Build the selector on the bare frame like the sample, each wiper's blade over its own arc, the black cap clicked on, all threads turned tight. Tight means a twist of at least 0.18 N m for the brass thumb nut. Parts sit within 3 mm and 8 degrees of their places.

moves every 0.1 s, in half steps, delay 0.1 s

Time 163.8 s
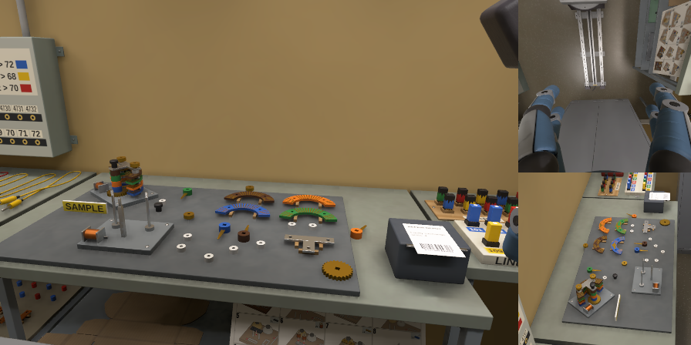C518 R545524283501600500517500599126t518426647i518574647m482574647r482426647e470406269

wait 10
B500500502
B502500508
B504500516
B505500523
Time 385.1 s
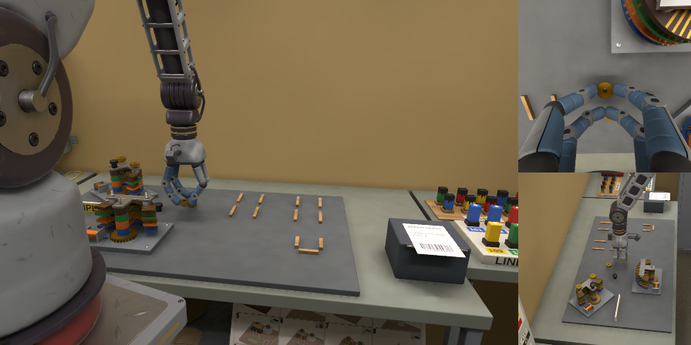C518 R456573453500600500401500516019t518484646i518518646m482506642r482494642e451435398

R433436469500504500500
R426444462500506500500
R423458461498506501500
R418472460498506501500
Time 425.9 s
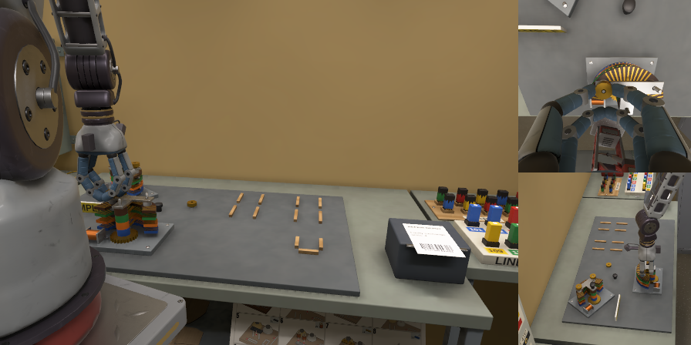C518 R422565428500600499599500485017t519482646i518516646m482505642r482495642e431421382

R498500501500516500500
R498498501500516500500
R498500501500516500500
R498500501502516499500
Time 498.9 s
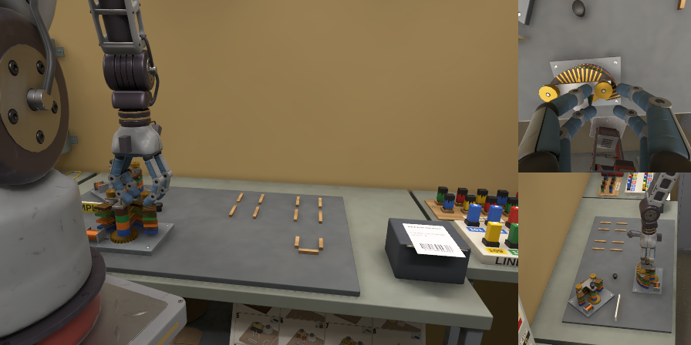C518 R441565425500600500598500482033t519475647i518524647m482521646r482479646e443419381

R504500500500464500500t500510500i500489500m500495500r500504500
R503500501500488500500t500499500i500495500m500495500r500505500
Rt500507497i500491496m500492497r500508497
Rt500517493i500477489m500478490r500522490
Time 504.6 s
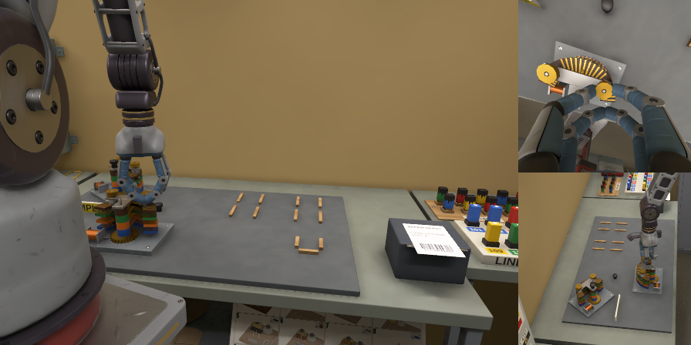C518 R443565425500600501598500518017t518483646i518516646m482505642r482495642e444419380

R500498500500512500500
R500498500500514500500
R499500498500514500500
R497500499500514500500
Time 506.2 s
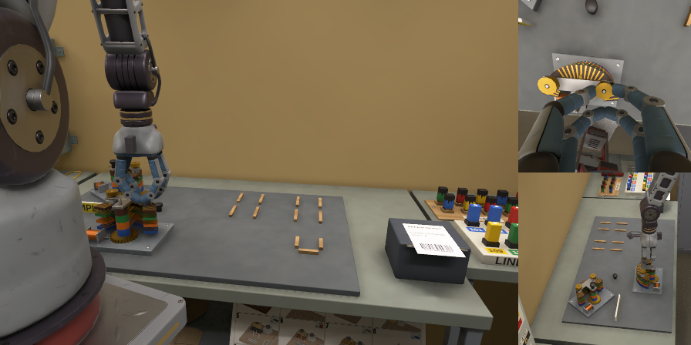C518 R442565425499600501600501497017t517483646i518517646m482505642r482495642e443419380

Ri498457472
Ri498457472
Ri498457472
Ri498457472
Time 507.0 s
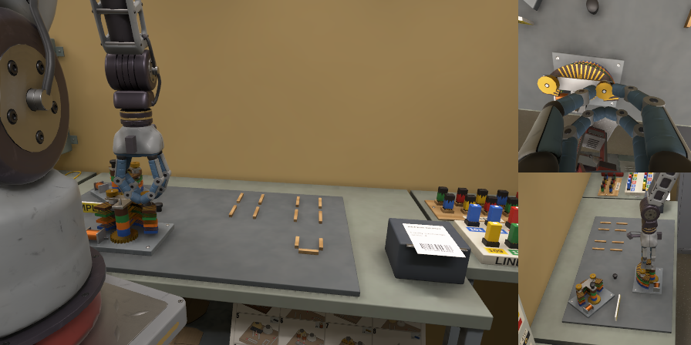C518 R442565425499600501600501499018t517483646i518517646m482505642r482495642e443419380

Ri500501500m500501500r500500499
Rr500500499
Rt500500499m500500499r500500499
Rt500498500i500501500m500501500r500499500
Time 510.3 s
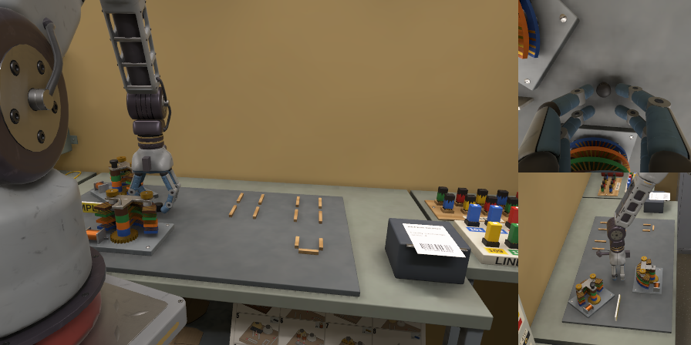C518 R438584458500600500600500497030t518477646i518523647m482523646r482477647e440443404

R500500500
Rt500501500i500498500m500499500r500502500
Rt500505500i500495500m500496500r500505500
Rt500508500i500492500m500492500r500508500
Rt500505500i500495500m500490500r500505500
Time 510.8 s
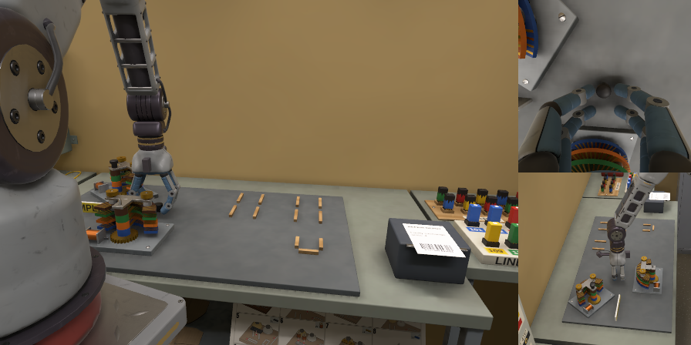C518 R438584458500600500600500497024t518480646i518520647m482521646r482480647e440444405

Rt500505500i500495500m500496500r500505500
Rt500499500i500500499m500496500r500505500
Rt500505498i500491497m500494498r500507497
Rt500515494i500478491m500481492r500519491
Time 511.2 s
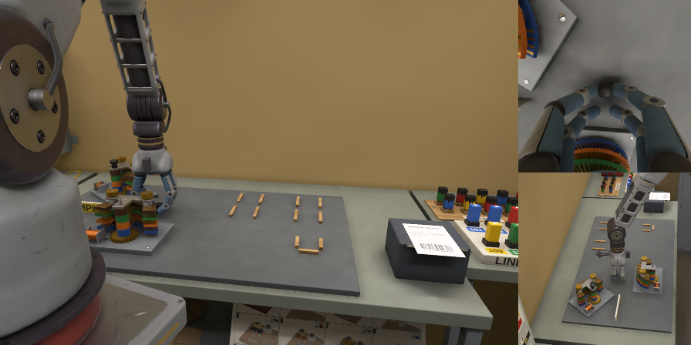C518 R438584458500600500600500497019t518483647i518518647m482514646r482486647e440444405

Rt500524488i500468483m500472483r500528483
Rt500525487i500467481m500475484r500524485
Rt500525487i500466481m500477486r500523486
Rr500523487
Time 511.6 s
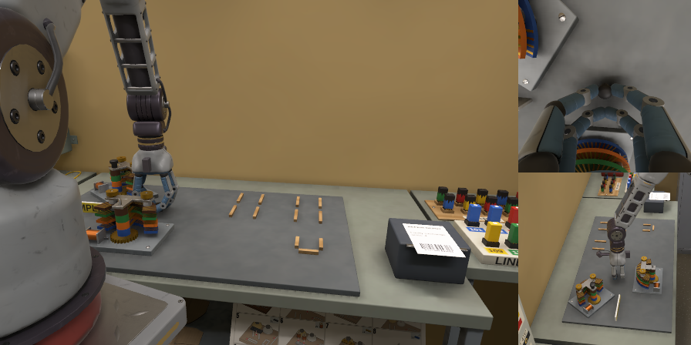C518 R438584458500600500600500497014t518486646i518516646m482505642r482495642e440444405

Rt500524488
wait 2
R500474500
R499448498
R495432482500502500500
R492428462498504501500
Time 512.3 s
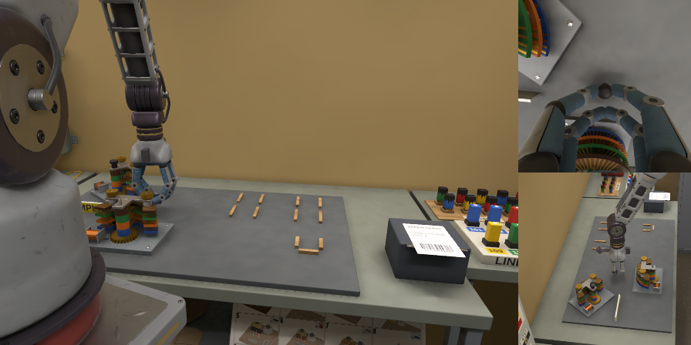C518 R438575456500600501600500497014t518486646i518516646m482505642r482495642e440437400

R487420439498508501500
R484422423500510500500
R482440416499508498500
R483464418499508498500
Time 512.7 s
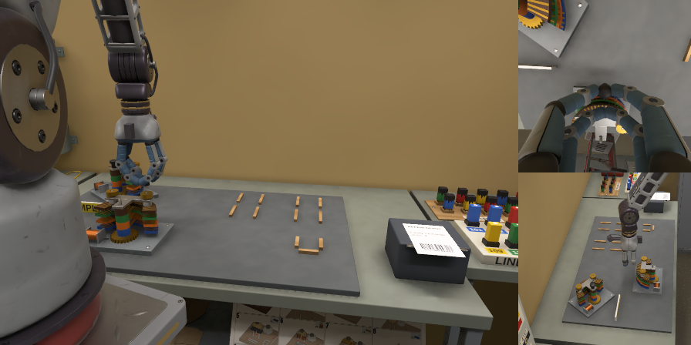C518 R434559441500600501600500491014t518486646i518516646m482505642r482495642e439422384

R482484412498508501500
R482496405498508501500
R484502420
R487502439500504500500
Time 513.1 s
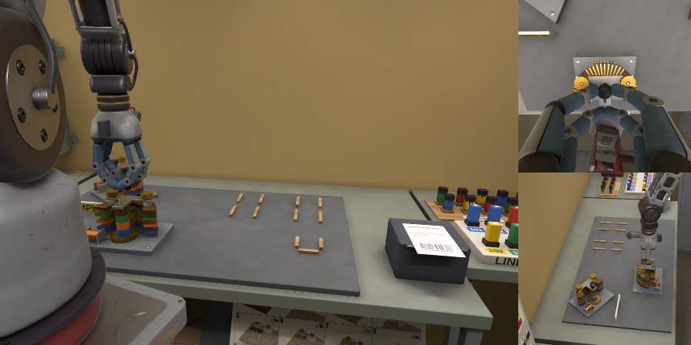C518 R430558422500600500599500486014t518486646i518516646m482505642r482495642e437414374

R493502467
R497502485
R498502497497500499500
hold
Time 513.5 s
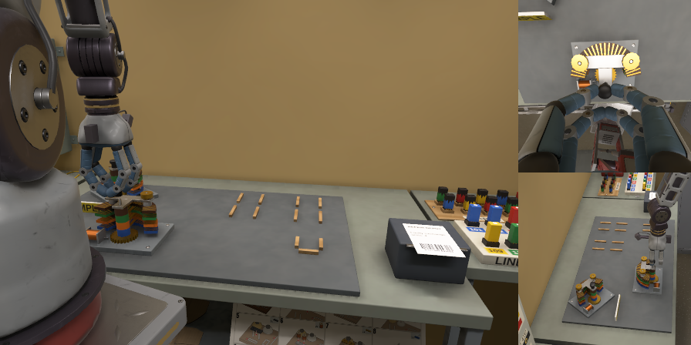C518 R429558417500600500599500484014t518486646i518516646m482505642r482495642e436413372

hold
hold
hold
R503504501
R504508500
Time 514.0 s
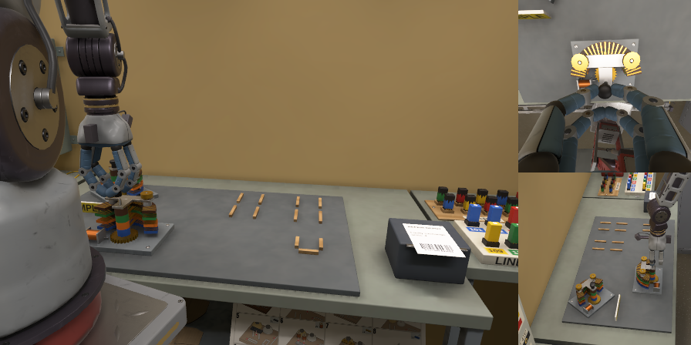C518 R429558417500600500599500484014t518486646i518516646m482505642r482495642e436413372

R504510500
R502510499
R500510500
R500510500
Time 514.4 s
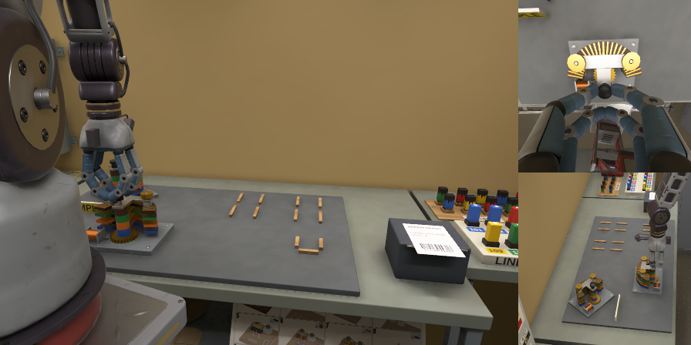C518 R430561417500600500599500484014t518486646i518516646m482505642r482495642e436415374

R500510500
R500510500
hold
R500500500
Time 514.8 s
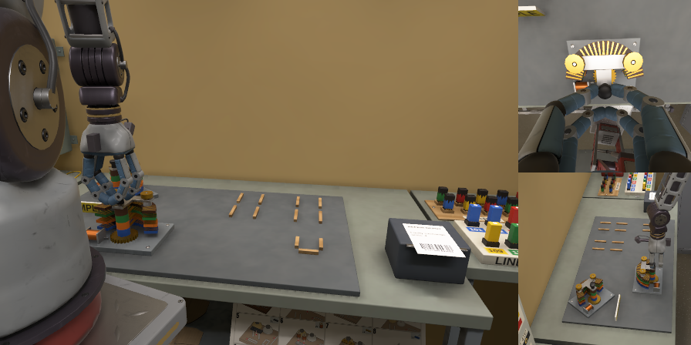C518 R430562417500600500599500484014t518486646i518516646m482505642r482495642e436416375

hold
hold
hold
hold
hold
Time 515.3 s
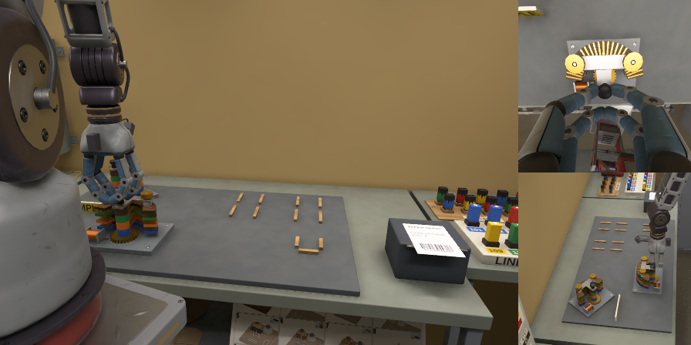C518 R430562417500600500599500484014t518486646i518516646m482505642r482495642e436415375

hold
R500506500
R500510500
R500514500
R499518498
R501520497
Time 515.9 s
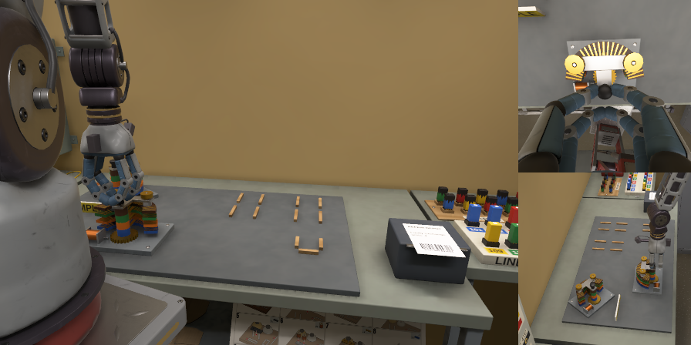C518 R430563417500600500599500484014t518486646i518516646m482505642r482495642e436416376

R501522497
hold
hold
R501516497
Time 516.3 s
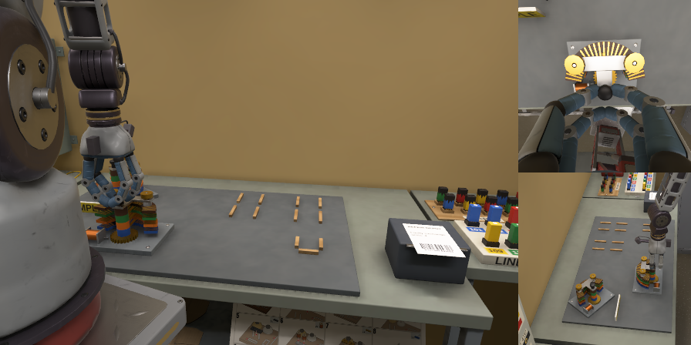C518 R430563417500600501599500484014t518486645i518516645m482505642r482495642e435416376

R501512497
R501508497
R502504499
R502500499
R500498500
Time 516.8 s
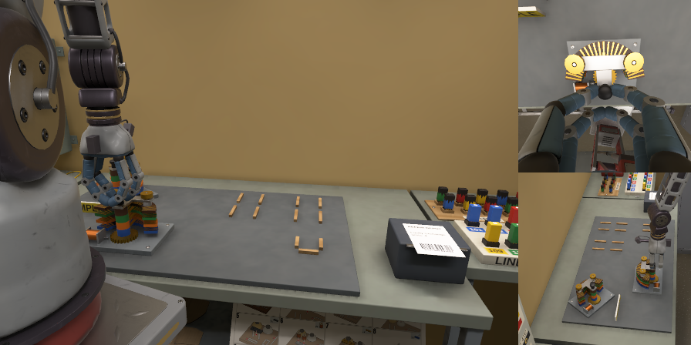C518 R430563417500600501599500484014t518486646i518516645m482505642r482495642e436416375

hold
hold
R502498499
hold
R500498500
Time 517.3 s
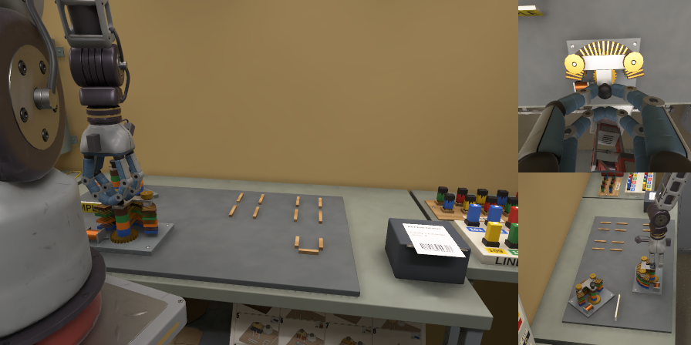C518 R430562417500600500599500484014t518486646i518516646m482505642r482495642e436416375

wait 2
R500500500t500513495i500481493m500488494r500512494
R500496500t500499500i500499500m500499500r500501500
R499464498i500501500m500501500r500499500
R500430496
R497418481t500499500i500501500m500502500r500498500
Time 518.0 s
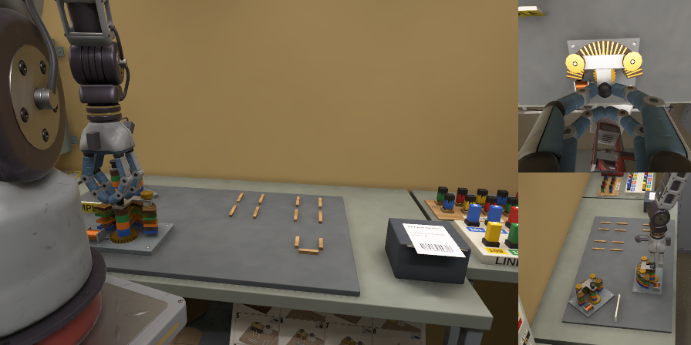C518 R430560417500600499599500484016t519484646i518517646m482507643r482494643e436414373

R495430466t500494500i500506500m500510502r500490502
R494436457t500490501i500509501m500515503r500485503
R495440458t500489501i500512501m500517503r500482503
R496450464t500489500i500512500m500516501r500484501
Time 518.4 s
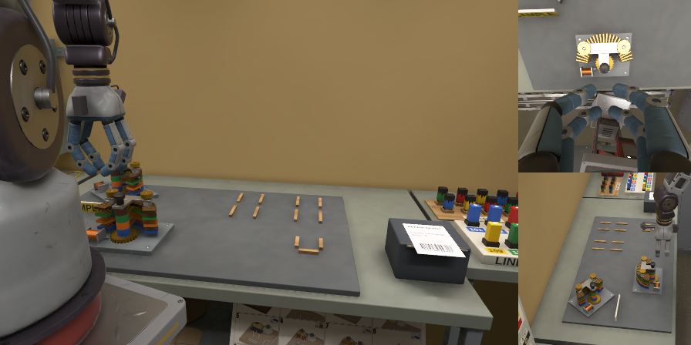C518 R429543411500600500599500484026t518479646i518521646m482516645r482485645e438405355

R495464474t500489500i500512500m500514501r500485501
R499482487t500489500i500512500m500513501r500487501
Rt500489500i500512500m500512500r500487500
Rm500509500r500491500
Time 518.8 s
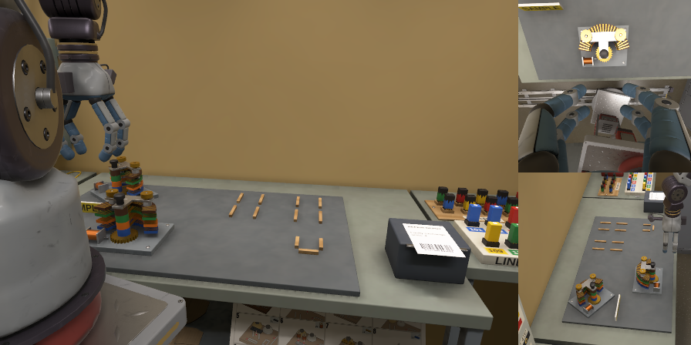C518 R428535405500600500599500484059t519463647i518538647m482536647r482465647e439401344

Ri500504500
Ri500501500
hold
Rr500499500
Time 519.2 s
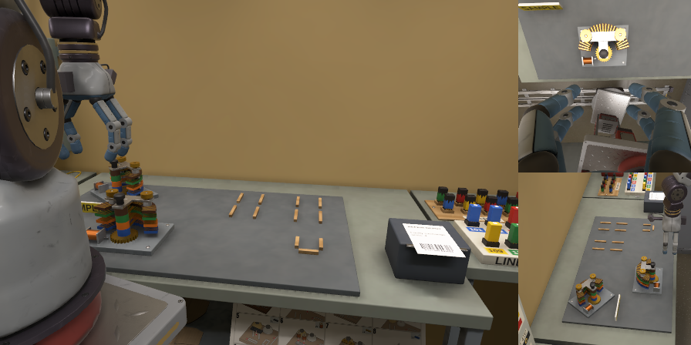C518 R428535405500600500599500484070t519457647i518543647m482542647r482458647e439401344

hold
hold
hold
hold
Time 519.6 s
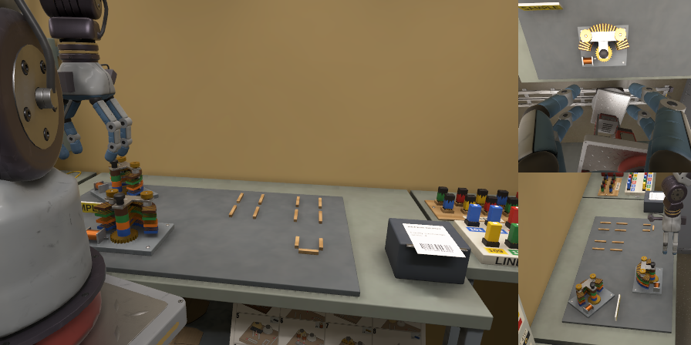C518 R428535405500600500599500484070t519457647i518543647m482542647r482457647e439401344

hold
hold
hold
hold
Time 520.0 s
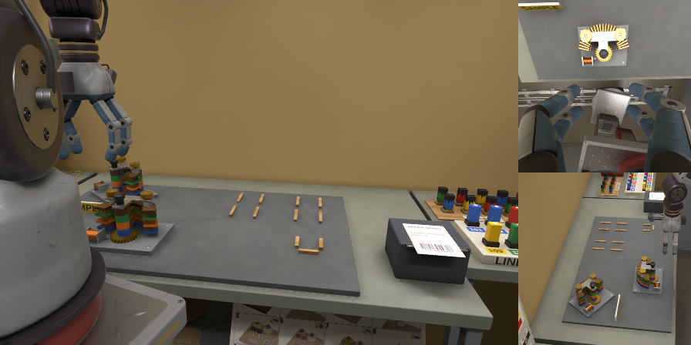C518 R428535405500600500599500484070t519457647i518543647m482542647r482457647e439401344

done
